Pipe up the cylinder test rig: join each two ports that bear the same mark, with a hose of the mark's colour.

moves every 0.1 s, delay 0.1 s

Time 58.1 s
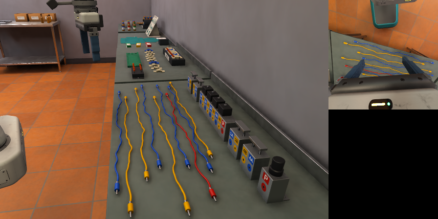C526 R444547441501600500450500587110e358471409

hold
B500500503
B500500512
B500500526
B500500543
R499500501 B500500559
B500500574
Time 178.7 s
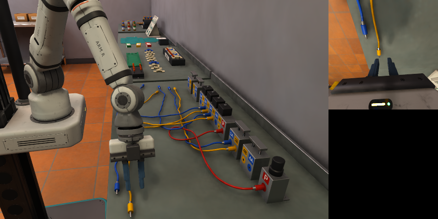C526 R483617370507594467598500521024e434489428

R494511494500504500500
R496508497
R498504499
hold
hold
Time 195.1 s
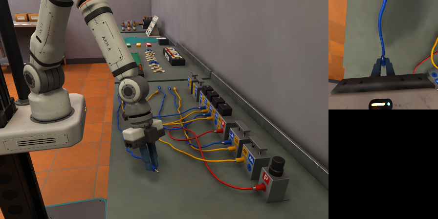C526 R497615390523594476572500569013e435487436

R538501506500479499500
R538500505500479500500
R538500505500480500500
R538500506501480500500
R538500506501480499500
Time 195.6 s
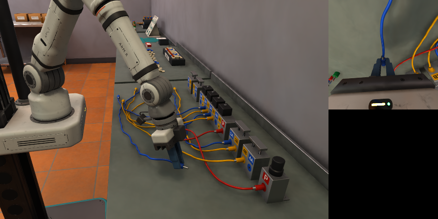C526 R516615393530594485544500590013e444493434

R538499505500479499500
R538500505500480500500
R538501505500480500500
R537503505500480500500
R536505505500481499500
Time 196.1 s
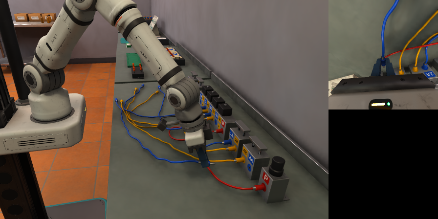C526 R536616396533594497509500600013e453501432

R534508505500484499500
R533513505500488499500
R530515505500493500500
R526515504
R519511503
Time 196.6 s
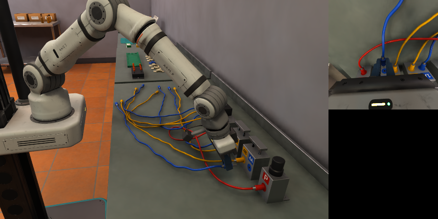C526 R554621399533594506484500599013e464514430

R513506502
R508501501
R504500501
hold
hold
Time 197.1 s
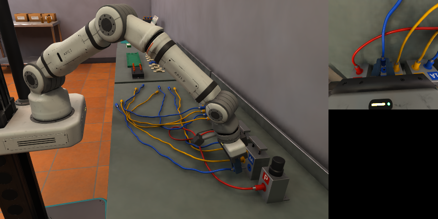C526 R560624400533594506484500599013e468520430

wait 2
R503499500
R506500501
R509500502
R510500502
R511499502
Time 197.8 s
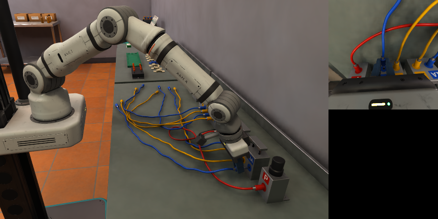C526 R562624400533594506484500599013e470522430

R512500502
R513501502
R515501503
R518501503
R520501504
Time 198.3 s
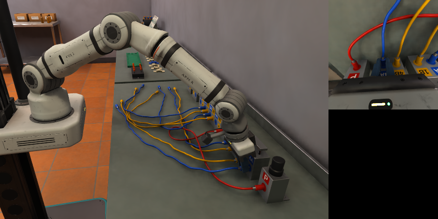C526 R566624401532595506484500599013e472526430

R518501503
hold
hold
hold
R512500502
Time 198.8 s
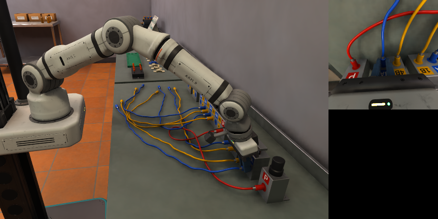C526 R567624401530595506484499599013e473529430

R506500501
R501500501
R498500500
R497500500
hold
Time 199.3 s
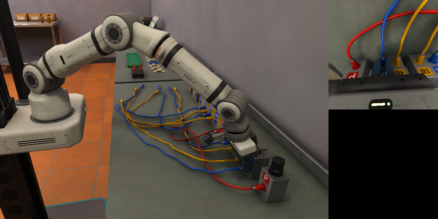C526 R567624401533594505484500599013e472526431

hold
R499499500500500500500
hold
hold
hold
R500499500
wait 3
R500499500500500500511
hold
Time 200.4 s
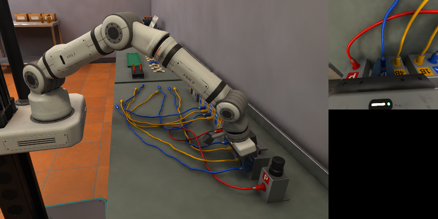C526 R567624401533594505484500599013e472526431

hold
hold
R499500500
R496496500
R492488499
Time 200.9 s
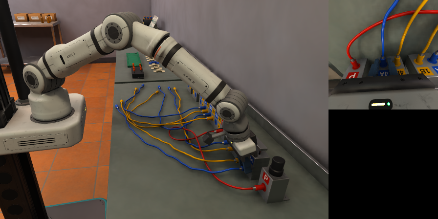C526 R567624401533594505484500599024e472526431

R488480504501499499500
R484475512501497500500
R483477527500493500500
R484484543500490500500
R485493553500487500500
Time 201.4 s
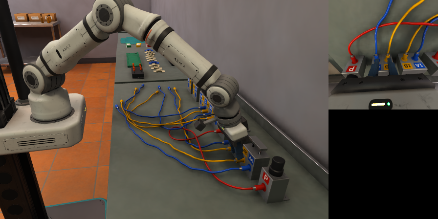C526 R560614408533594508478500597024e466515434

R487498556500487500500
R487500556500487500500
R487500557501487500500
R487499556501486500500
R488499556500486501500
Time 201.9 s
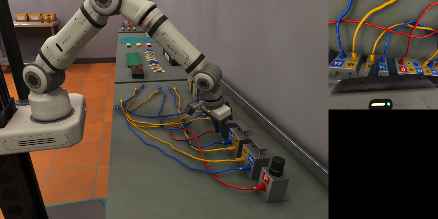C526 R553613437531594515456500590024e462504446

R488500556500487501500
R488500557500487500500
R487500556501487500500
R487499556501487500500
R488499556501487500500
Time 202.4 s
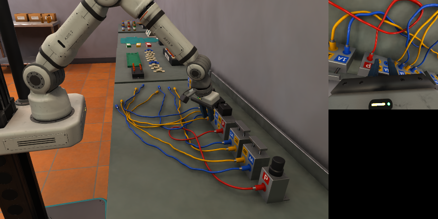C526 R546613466526594522436500577024e460499459

R488499556500487500500
R488499556500487500500
R487500556500487500500
R487500555501487500500
R488500555501487500500
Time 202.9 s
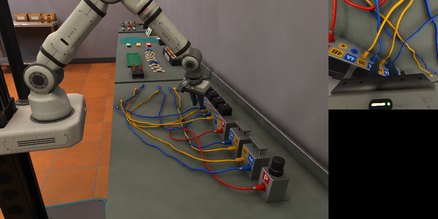C526 R540613495521594527420500560024e458497471

R488500556500486500500
R488500556500486500500
R487500556501487500500
R487499555501487500500
R488499555500487500500
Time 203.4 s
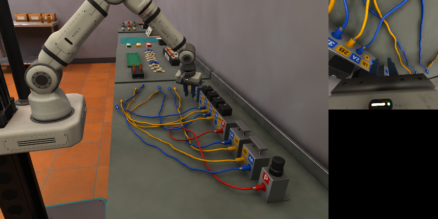C526 R533613524514594531408500539024e457498484

R488500556500487500500
R488500556501487501500
R488499555501487500500
R488499555500487500500
R488500555500487500500
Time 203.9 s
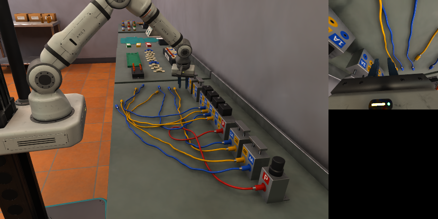C526 R527613553506594534401500517024e456502498

R488501554501488500500
R488502552501488500500
R489505548500489500500
R491509542500490500500
R493512532501492500500
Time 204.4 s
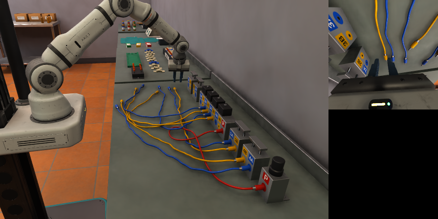C526 R521614580498594533400500495024e456511512

R495514523501494500500
R496513515
R498512509500498500500
R499507505
hold
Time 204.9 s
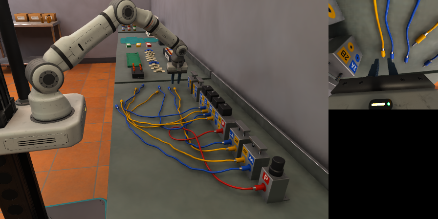C526 R519621589495594534401500487024e458519519

hold
hold
hold
R500501500
R500507500
R499514500
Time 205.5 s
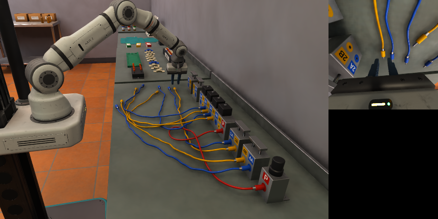C526 R518621590496594534401500487024e458520520

R499518500500501500500
R499518500
R499515499
R500511500
hold
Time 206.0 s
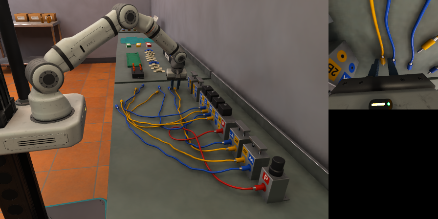C526 R518630590496594534401500488024e460523521

R500502500
hold
R500500500500500500476
R500499500
hold
hold
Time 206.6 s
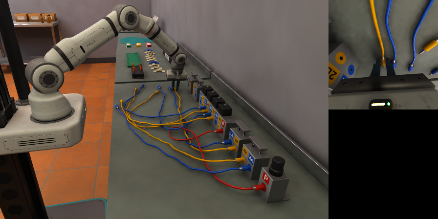C526 R518631590496594534401500488014e460524522

hold
hold
R499496499
R499488498
R499478496500503500500
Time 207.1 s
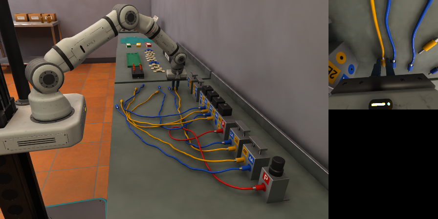C526 R518630590496594534401500488012e460524521

R498470494500509500500
R498465492500514500500
R498462490500517500500
R498463486500519500500
R498464482499520500500
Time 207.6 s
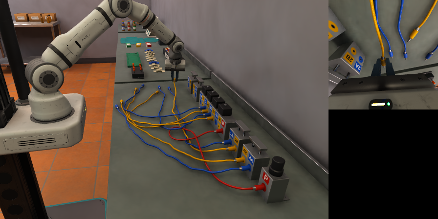C526 R517613586503594535400500509013e454512517

R499467478499520500500
R501470474500519500500
R501476469500519500500
R501480465499520500500
R501485463499520500500
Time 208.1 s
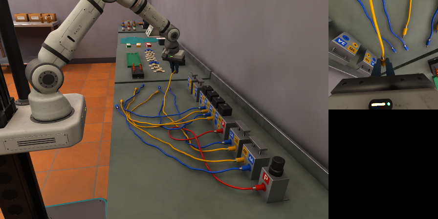C526 R517598572515594531410500543013e445497507

R502489462500520500500
R503493460500519500500
R504496460499519500500
R504499460499520500500
R504501460499520500500
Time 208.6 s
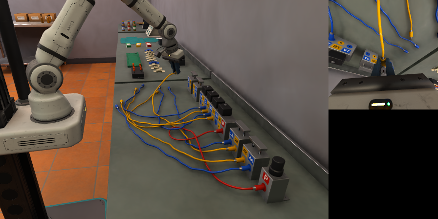C526 R519594552525594524430500572013e439489497

R504503460500520500500
R504505460500520500500
R504507461499520500500
R505510462499519500500
R506516464500519500500
